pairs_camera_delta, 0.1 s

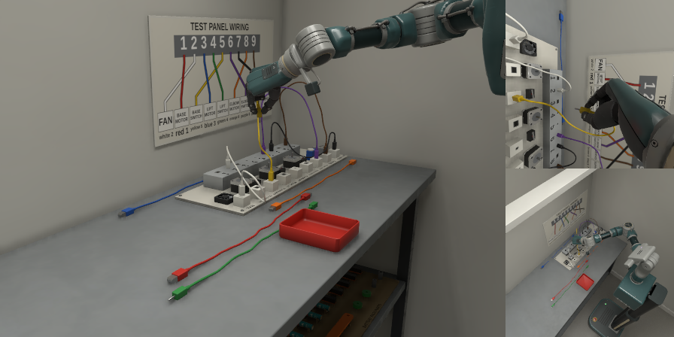R 16 -147 1203, -10 54 84, -99 4 -15, 1, tips 17 35 125, 17 57 126, 7 45 62, -10 44 56, -22 41 51. Base. Camera 399, 1 -96 -28

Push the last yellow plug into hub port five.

position x=+9 y=+21 z=+60 rotation rx=+6.6 ry=-2.9 rz=+0.7 grip=-1 thumb thumb_x=+2 thumb_y=+15 thumb_z=-5 index index_x=+2 index_y=-14 index_z=-5 middle middle_x=+0 middle_y=+0 middle_z=+0 ring ring_x=+0 ring_y=+0 ring_z=+0 little little_x=+0 little_y=+0 little_z=+0 | base forward=+0 left=+0 turn_left=+0.0
